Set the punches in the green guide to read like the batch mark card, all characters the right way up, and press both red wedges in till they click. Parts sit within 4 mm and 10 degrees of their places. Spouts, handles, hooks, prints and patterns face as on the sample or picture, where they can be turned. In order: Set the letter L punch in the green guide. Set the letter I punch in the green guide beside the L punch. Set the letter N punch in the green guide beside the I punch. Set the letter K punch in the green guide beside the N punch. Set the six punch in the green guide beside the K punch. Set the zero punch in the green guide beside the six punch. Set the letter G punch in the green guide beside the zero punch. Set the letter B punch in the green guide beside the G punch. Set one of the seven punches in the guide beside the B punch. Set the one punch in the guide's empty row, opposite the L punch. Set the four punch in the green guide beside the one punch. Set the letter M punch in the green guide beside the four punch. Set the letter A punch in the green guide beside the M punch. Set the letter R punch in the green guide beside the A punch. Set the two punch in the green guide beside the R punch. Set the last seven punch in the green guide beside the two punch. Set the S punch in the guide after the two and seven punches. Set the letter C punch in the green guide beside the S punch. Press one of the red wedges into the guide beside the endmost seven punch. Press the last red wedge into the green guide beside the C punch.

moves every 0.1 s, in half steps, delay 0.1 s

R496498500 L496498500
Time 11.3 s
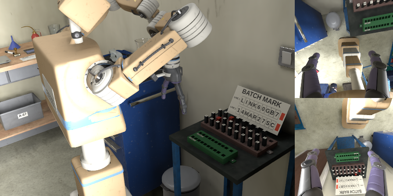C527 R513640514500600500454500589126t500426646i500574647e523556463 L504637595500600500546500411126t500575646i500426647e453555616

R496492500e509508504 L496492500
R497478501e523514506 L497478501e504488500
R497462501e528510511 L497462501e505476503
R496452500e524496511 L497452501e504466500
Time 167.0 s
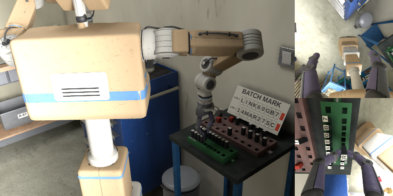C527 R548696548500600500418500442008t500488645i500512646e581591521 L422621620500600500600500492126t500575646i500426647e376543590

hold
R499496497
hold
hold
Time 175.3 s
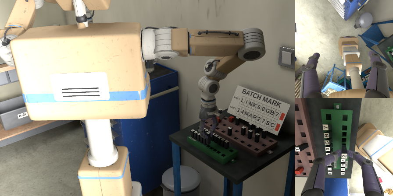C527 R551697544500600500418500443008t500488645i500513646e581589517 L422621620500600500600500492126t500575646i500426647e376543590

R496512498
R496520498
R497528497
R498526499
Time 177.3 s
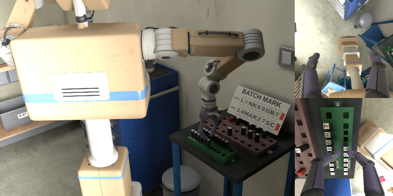C527 R552697547500600500414500448016t500484646i500516646e581590518 L422621620500600500600500492126t500575646i500426647e376543590

R536496594500562500500i500502500e495512559
R538496604500570500500e490514570
R537496601499570497500
R537496601499572497500t500499500
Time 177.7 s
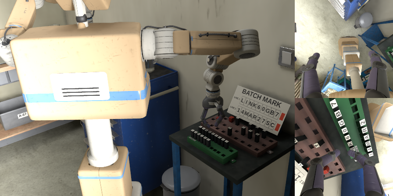C527 R560696567500600500400500491019t500482646i500518646e580592529 L422621620500600500600500492126t500575646i500426647e376543590

R537496601501572498500
R536496598503570499500
R538498599501570498500
R538498599501568498500
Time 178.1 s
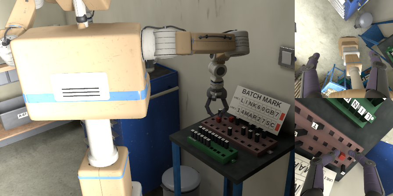C527 R568696590500600500410500544021t500481646i500518646e575597545 L422621620500600500600500492126t500575646i500426647e376543590

R531498581501558498500
R523502559501546498500
R513520535502528496500
R504536511502510496500
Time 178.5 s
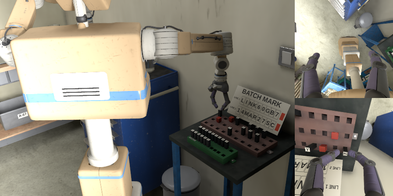C527 R576697609499600499439500579021t500481646i500518646e563601563 L422621620500600500600500492126t500575646i500426647e376543590

R500536500
R500526496
hold
R497500497
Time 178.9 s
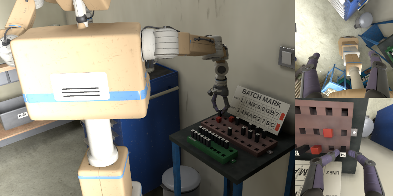C527 R577705611500600500442500582021t500481646i500518646e556607568 L422621620500600500600500492126t500575646i500426647e376543590

hold
hold
hold
hold
R495494491
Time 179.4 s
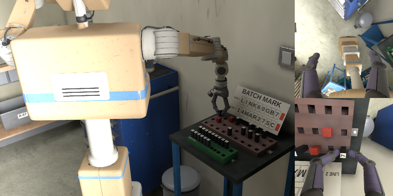C527 R577706611500600500442500582021t500481646i500518646e556607569 L422621620500600500600500492126t500575646i500426647e376543590

R493494490
hold
hold
hold
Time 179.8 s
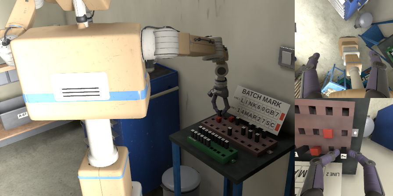C527 R577705610500600500442500582021t500481646i500518646e557607567 L422621620500600500600500492126t500575646i500426647e376543590

Rt500504500i500496500
hold
hold
Rt500504500i500496500
Rt500504500i500496500
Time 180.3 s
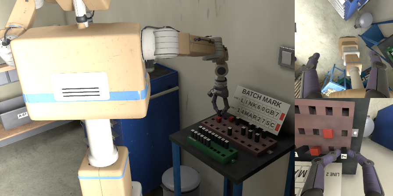C527 R577705610500600500442500582012t500486646i500514646e557607567 L422621620500600500600500492126t500575646i500426647e376543590

Rt500502500
Rt500505498i500491497
Rt500513494i500480490
Rt500520489i500471483
hold
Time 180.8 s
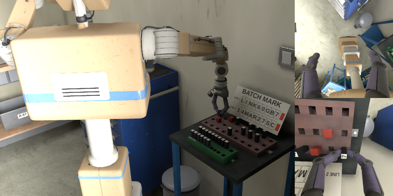C527 R577705610500600500442500582009t500487645i500512646e557607567 L422621620500600500600500492126t500575646i500426647e376543590

R496494494t500520490i500471484
hold
hold
hold
R495488496
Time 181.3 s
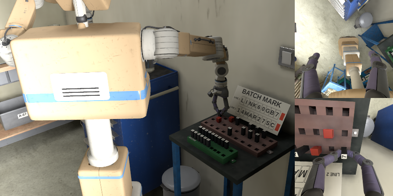C527 R577705610500600500442500582008t500488645i500512646e557607567 L422621620500600500600500492126t500575646i500426647e376543590

R495472496
R496450494
R495426491500496500500
R491418482500488500500
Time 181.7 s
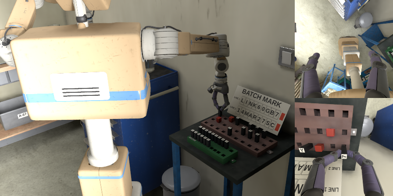C527 R577698610500600500442500581008t500488645i500512646e561603565 L422621620500600500600500492126t500575646i500426647e376543590

R485434460500472500500e544456458
R478458437500458500500
R470480413497446501500
R465492400497440501500
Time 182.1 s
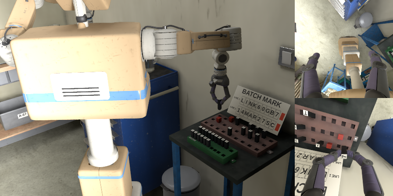C527 R573686600501600501424500564008t500488645i500512646e571594553 L422621620500600500600500492126t500575646i500426647e376543590

R465496395499436502500
R465498395499436502500
R464498397499438502500
R463498395497436501500
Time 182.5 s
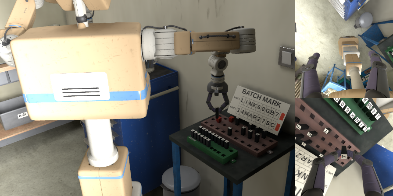C527 R566686578501600501402501522008t500488645i500512646e579591535 L422621620500600500600500492126t500575646i500426647e376543590

R466498398499436502500
R465498395499436502500
R466496398499438502500
R466498403500442500500
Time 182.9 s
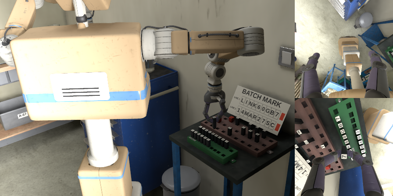C527 R559686555500600500404500473008t500488645i500512646e581587518 L422621620500600500600500492126t500575646i500426647e376543590

R472500419500452500500
R481512441497464501500
R488534468497480501500
R495544487500492500500
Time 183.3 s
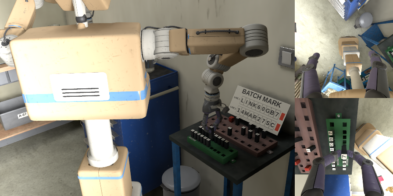C527 R554689540500600500417500444008t500488645i500512646e581583508 L422621620500600500600500492126t500575646i500426647e376543590

R498536495
R497522497
hold
hold
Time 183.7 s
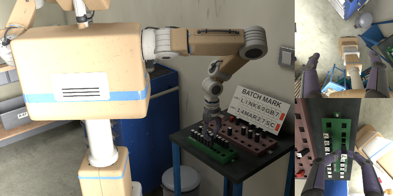C527 R553696539500600500418500442008t500488645i500512646e581586512 L422621620500600500600500492126t500575646i500426647e376543590

hold
hold
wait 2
R500498500
R499498502
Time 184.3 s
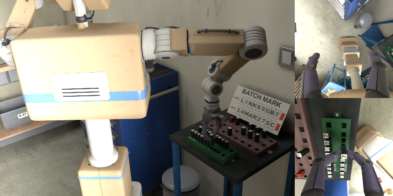C527 R553696539500600500418500443008t500488645i500512646e581586512 L422621620500600500600500492126t500575646i500426647e376543590

hold
hold
hold
R499504497
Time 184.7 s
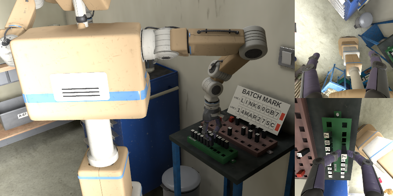C527 R554696540500600500418500443008t500488645i500512646e581586512 L422621620500600500600500492126t500575646i500426647e376543590

R499514497
R497524497
R497530497
R498526499
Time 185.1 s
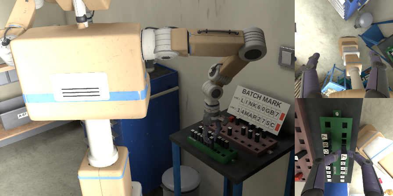C527 R554701539500600500418500443008t500488645i500512646e581588514 L422621620500600500600500492126t500575646i500426647e376543590

R498520499
R497510497
hold
hold
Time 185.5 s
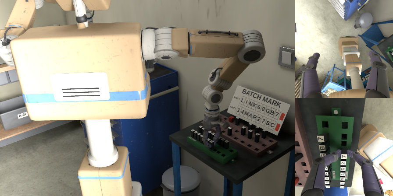C527 R554705539500600500418500443008t500488645i500512646e581591517 L422621620500600500600500492126t500575646i500426647e376543590

R498496499
Rt500515493i500477489
R498498499t500505498i500492497
R498500499t500499500i500501500
R496498498t500497500i500503500
R497492497t500497500i500503500
